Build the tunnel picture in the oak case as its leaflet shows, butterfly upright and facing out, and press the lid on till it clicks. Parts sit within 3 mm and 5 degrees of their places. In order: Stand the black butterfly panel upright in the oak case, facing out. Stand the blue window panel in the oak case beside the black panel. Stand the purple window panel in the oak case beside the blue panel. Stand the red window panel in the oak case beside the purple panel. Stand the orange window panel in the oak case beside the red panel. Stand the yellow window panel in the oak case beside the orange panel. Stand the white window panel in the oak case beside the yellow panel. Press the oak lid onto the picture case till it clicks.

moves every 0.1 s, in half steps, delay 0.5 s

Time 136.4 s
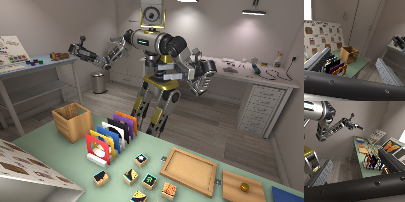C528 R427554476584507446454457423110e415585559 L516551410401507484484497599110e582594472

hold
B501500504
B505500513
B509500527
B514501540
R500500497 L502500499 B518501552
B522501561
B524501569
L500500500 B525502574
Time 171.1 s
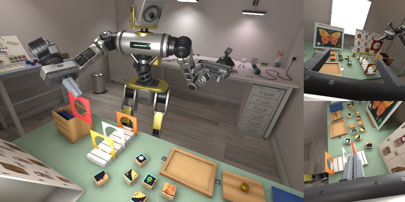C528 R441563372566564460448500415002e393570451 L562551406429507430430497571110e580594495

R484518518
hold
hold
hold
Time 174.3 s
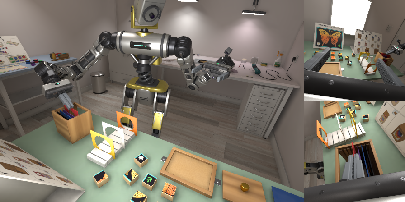C528 R419592394564562454441500419002e385582487 L562551406429507430430497571110e580594495

R500500500500500500517
hold
hold
R500498500
R500496500
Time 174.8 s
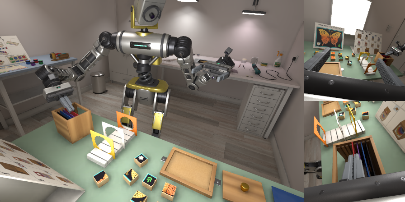C528 R419595394564562454441500419002e387584488 L562551406429507430430497571110e580594495

R503478500
R513462500
R544466501501496502500
R579480503501494502500
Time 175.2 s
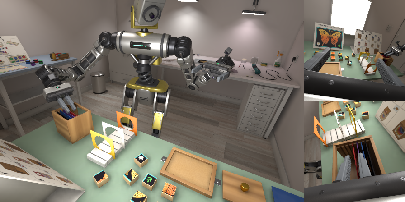C528 R419595394564562454441500419019e386584488 L562551406429507430430497571110e580594495

R601494504502492503500
R603502505502492503500
R605504503502492503500e534522465
R606504505501492502500e540524460
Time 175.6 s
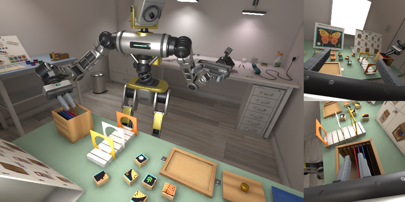C528 R421590394564562454441500419019e386583486 L562551406429507430430497571110e580594495

R606504505501492502500e542522459
R603504505502492503500e542518456
R599504506502492503500e545514457
R589504506502492503500e544512460
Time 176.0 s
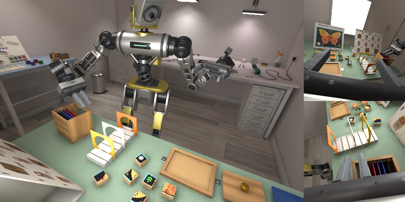C528 R442589395564564459446500416019e391586479 L562551406429507430430497571110e580594495

R569502504501494502500
R547502501500496503500
R522502503
R506500501
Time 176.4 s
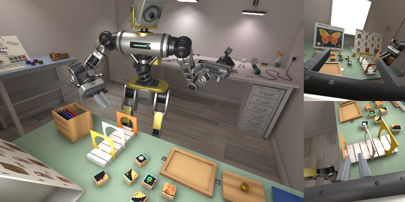C528 R465590396565566464451500413019e400590470 L562551406429507430430497571110e580594495

R500500500
hold
R502502499
R509516495
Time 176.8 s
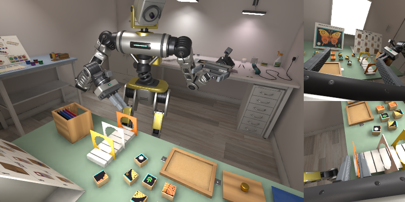C528 R477591397565568467454500411019e406592465 L562551406429507430430497571110e580594495

R514530492500500497500
R514534492
R511530494500500500500
R506518498
hold
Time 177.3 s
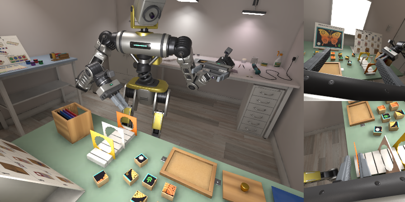C528 R478591397565568466455500411019e406592465 L562551406429507430430497571110e580594495

hold
hold
R500500500500500500482
hold
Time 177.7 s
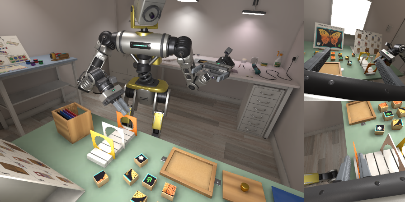C528 R481598396566567467455500411019e408594467 L562551406429507430430497571110e580594495

hold
hold
R499488498
R499464498
R500434500
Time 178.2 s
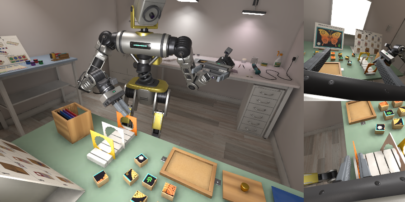C528 R481598396566567467455500411007e408594467 L562551406429507430430497571110e580594495

R500410500
R500396500e507466441
R500390500e512458434
R483402501500502500500
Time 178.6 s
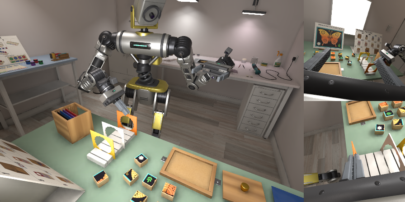C528 R481595395566567467455500411002e408593465 L562551406429507430430497571110e580594495

R447428501501504502500
R414460502501506502500
R396486501501508502500
R389500502502508503500e448496544
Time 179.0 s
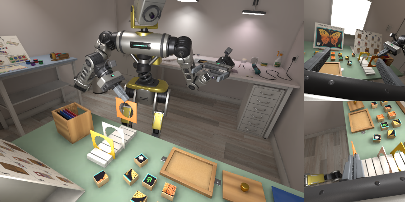C528 R481574396566567467455500411002e409586453 L562551406429507430430497571110e580594495

R386504501502508503500e452496546
R386506501502508503500e455494549
R386506501502508503500
R392506502502508503500
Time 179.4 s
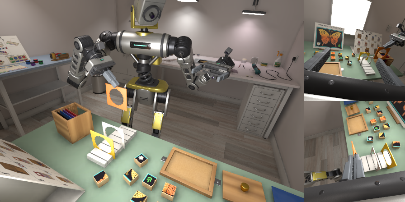C528 R468563396564568465452500413002e403580451 L562551406429507430430497571110e580594495

R397506502502508503500
R416510500501508504500
R448516498
R475516497
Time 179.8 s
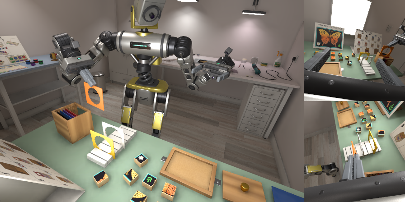C528 R444564396560570462446500416002e393579461 L562551406429507430430497571110e580594495

hold
hold
hold
R500504500
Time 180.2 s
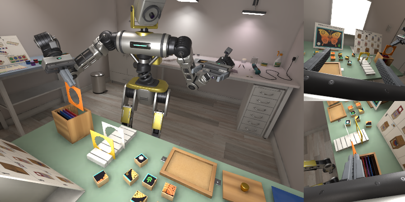C528 R424566396557572459442500419002e385576470 L562551406429507430430497571110e580594495

R500508500
R500510500
R502510499e507510499
R503512498
R503512498
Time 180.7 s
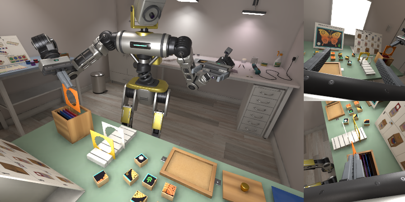C528 R422567396556572459442500419002e384576472 L562551406429507430430497571110e580594495

R500512500
R498510501
R497510502500500497500
R497510502499500496500
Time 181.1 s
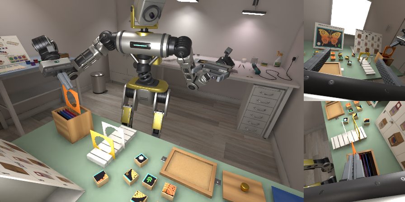C528 R422570395556572459442500419002e385578472 L562551406429507430430497571110e580594495

R497510502
hold
hold
hold
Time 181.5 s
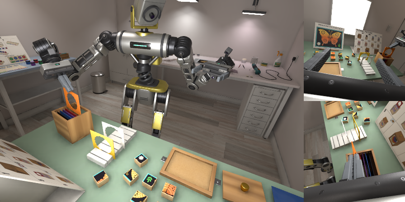C528 R422572395556572459442500419002e385578473 L562551406429507430430497571110e580594495

R497510502499500498500
R495520504496500495500
R498532504496500495500
R500540503
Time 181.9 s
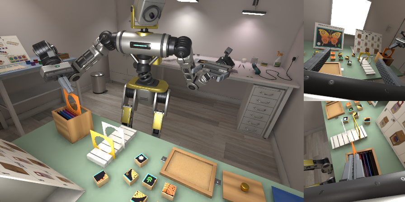C528 R422573396558570459442501419002e386579475 L562551406429507430430497571110e580594495

R500552500
R500562500
R500558500
R500548500e517520518
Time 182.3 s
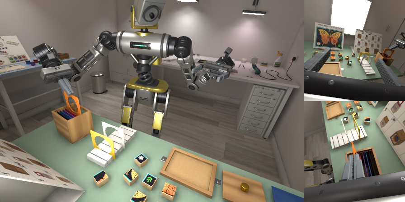C528 R421576396560568458442501419002e386581477 L562551406429507430430497571110e580594495

R500538500
R500530500
R500516500
hold
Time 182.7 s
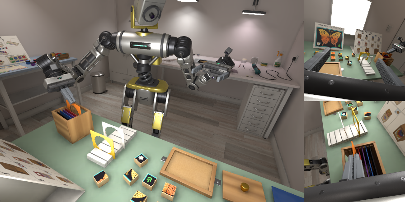C528 R421588396560568458442501419002e388585482 L562551406429507430430497571110e580594495

hold
R500500500499500498517
hold
hold
